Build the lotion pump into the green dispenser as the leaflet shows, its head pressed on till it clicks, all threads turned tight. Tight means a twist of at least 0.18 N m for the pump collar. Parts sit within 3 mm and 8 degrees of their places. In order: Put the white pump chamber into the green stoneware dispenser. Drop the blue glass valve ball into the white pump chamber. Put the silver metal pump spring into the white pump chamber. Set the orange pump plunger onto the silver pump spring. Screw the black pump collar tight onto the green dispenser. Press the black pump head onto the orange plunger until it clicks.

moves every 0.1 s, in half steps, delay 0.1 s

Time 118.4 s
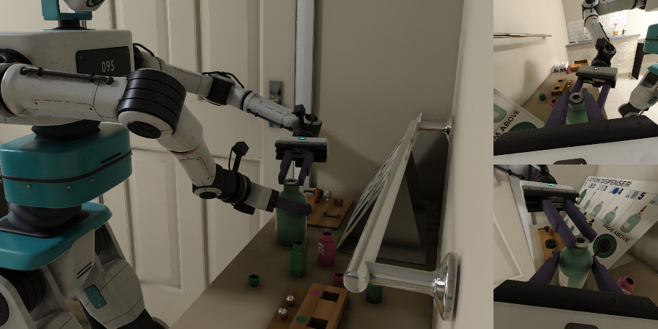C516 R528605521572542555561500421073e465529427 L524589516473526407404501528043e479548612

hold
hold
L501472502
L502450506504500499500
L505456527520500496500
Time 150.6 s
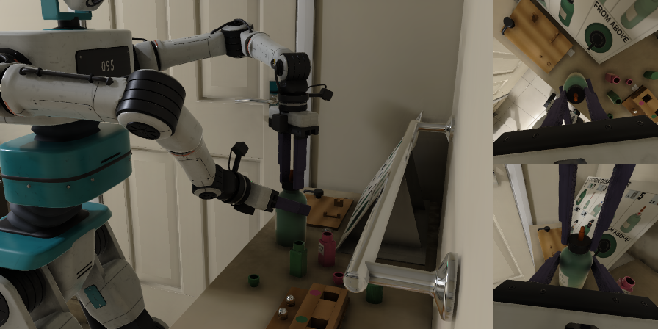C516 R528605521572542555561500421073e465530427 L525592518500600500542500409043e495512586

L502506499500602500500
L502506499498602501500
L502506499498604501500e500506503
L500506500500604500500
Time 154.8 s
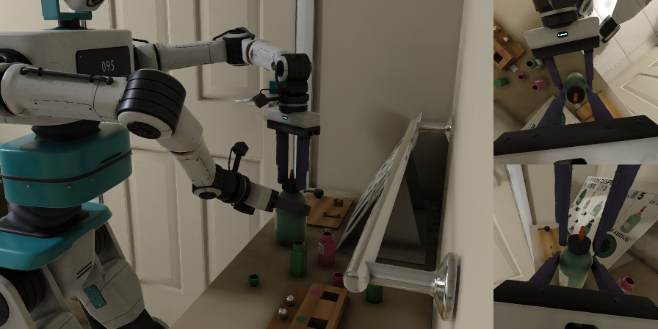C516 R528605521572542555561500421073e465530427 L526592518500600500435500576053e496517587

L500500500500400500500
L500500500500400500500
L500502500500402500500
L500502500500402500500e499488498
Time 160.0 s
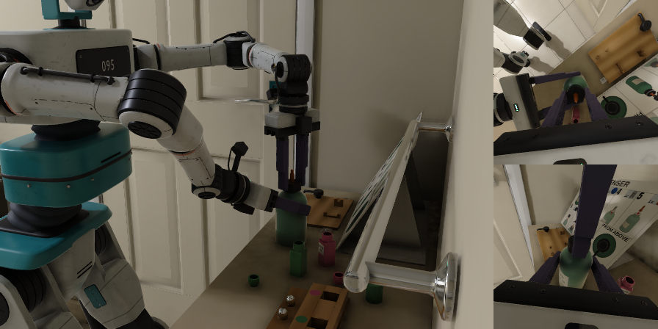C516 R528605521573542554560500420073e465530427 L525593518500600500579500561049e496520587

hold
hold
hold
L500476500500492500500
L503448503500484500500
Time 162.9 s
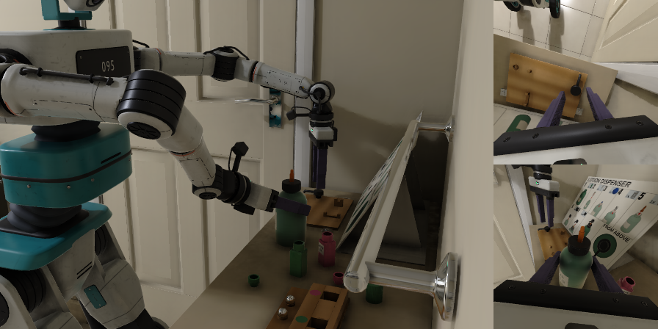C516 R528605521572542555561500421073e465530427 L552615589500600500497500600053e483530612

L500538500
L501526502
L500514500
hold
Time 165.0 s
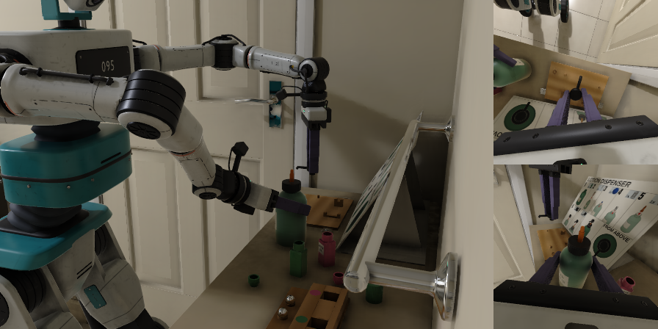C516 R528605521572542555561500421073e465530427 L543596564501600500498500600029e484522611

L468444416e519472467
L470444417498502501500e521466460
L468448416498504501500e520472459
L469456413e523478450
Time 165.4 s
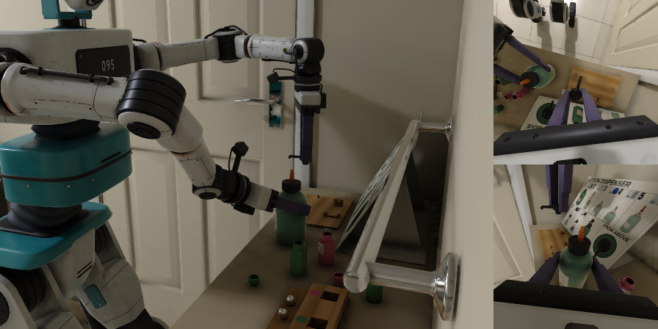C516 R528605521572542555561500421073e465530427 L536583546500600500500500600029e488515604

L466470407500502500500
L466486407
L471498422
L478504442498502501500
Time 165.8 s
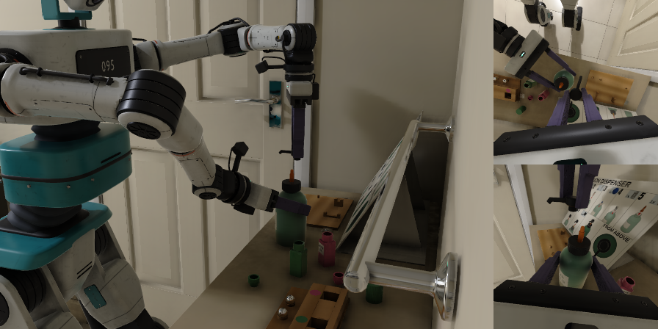C516 R528605521572542555561500421073e465530427 L529577526500600501501499600029e493511592

L489504470
L499502490
hold
hold
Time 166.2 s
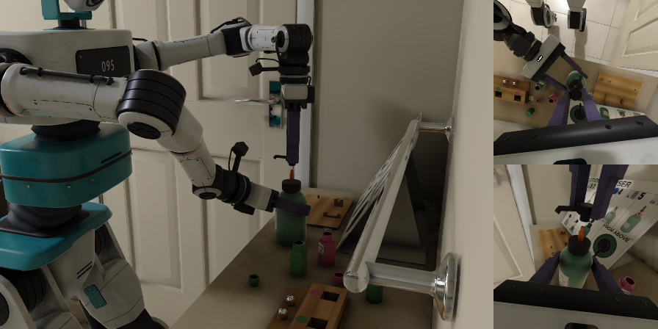C516 R528605521572542555561500421073e465530427 L526577518500600500502500600029e495511587

L500510500
L497520500
L498520501
L498516501
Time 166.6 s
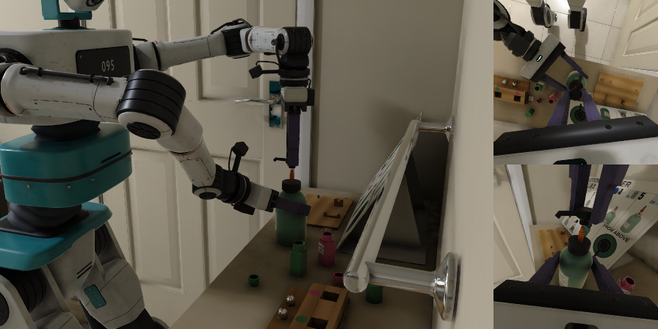C516 R528605521572542555561500421073e465530427 L525579518500600500502500600029e495512587

L500510500
L500508500
hold
hold
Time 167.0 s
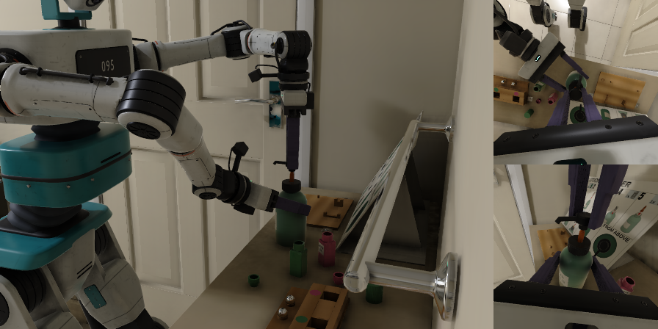C516 R528605521572542555561500421073e465530427 L526580518500600500502500600029e495513587

L500512500
L500516500
L498520501
L498522501
hold
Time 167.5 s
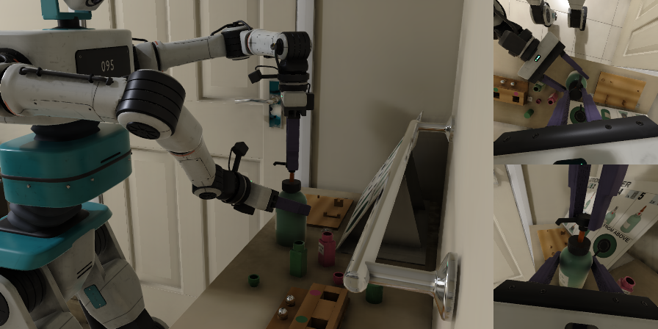C516 R528605521572542555561500421073e465530427 L526581518500600500502500600029e495513587

L501518502
hold
hold
L498500501
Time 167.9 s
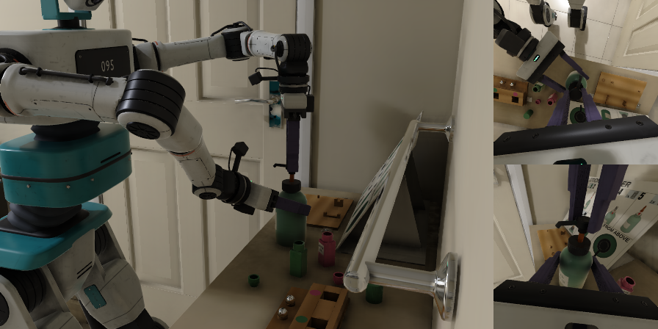C516 R528605521572542555561500421073e465530427 L526582518500600500502500600029e495514587

L498488501
L500486500
hold
hold
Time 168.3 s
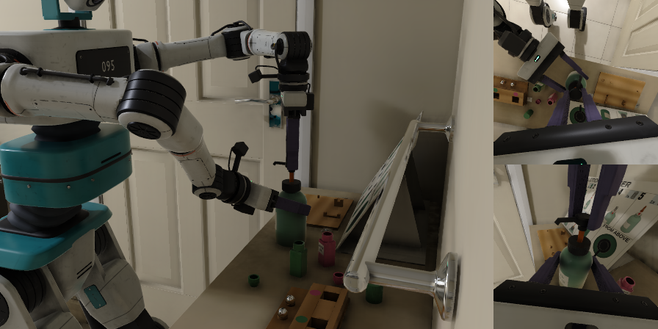C516 R528605521572542555561500421073e465530427 L525581518500600500502500600029e495513587

L500502500
L500508500
L500508500
hold
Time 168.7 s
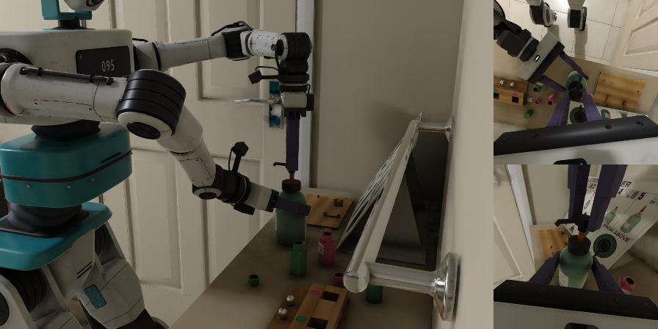C516 R528605521572542555561500421073e465530427 L525582518500600500502500600029e495514587

hold
L500502500500500500513
hold
hold
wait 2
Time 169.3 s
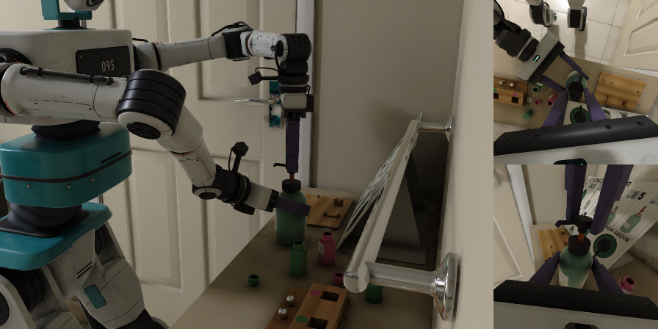C516 R528605521572542555561500421073e465530427 L525582518500600500502500600042e495514587

hold
R500504500500500500527 L501476502
L504452507
L515440526e489470515
R499502498 L528444553
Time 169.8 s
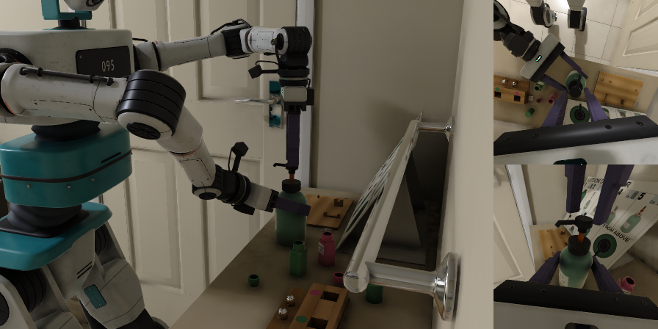C516 R528605521572542556561500421073e465530427 L526577519500600500502500600042e495512588

R489490491500500500500 L537454572
R473480478 L538468576
R460470466 L534478566
R449462460 L525484550
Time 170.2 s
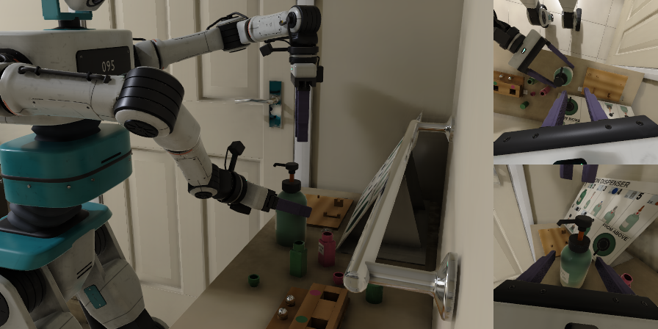C516 R525604518572542555561500421100e464528424 L533567533500600500502501600042e491508595

R449454460 L513492526
R455448465
R466454474
R478466482
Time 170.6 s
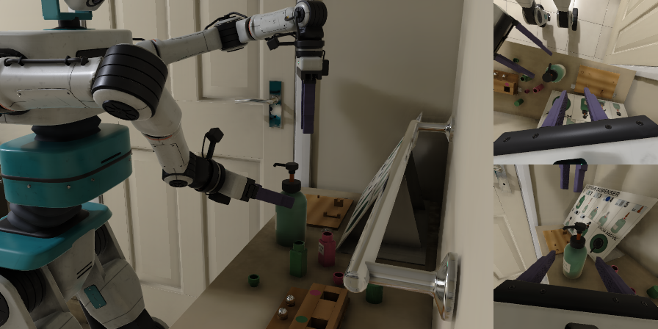C516 R514594510572542555561500421100e460519414 L536564540500600500502500600042e490508598

R489482491
L500500500
R500498500
hold
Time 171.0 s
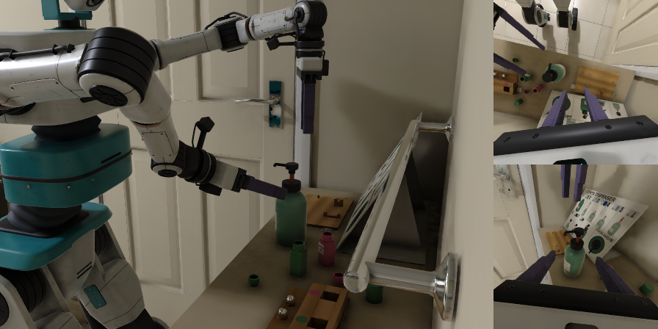C516 R511590508572542555561500421100e458515411 L536565539500600500502500600042e490508598

hold
hold
hold
hold
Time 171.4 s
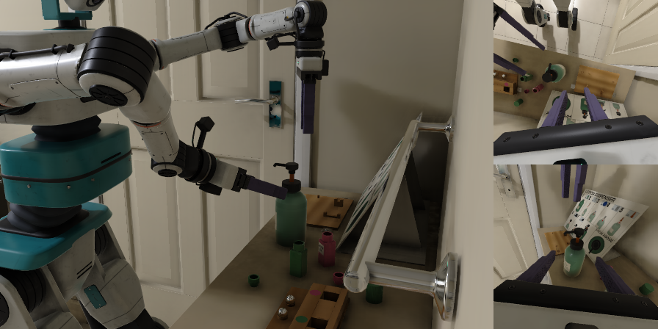C516 R511589508572542555561500421100e458515411 L536564539500600500502500600042e490508598

hold
hold
hold
hold
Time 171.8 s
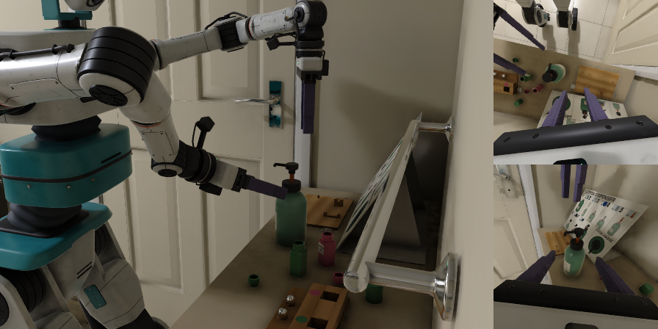C516 R511589508572542555561500421100e458515411 L536564539500600500502500600042e490508598

done
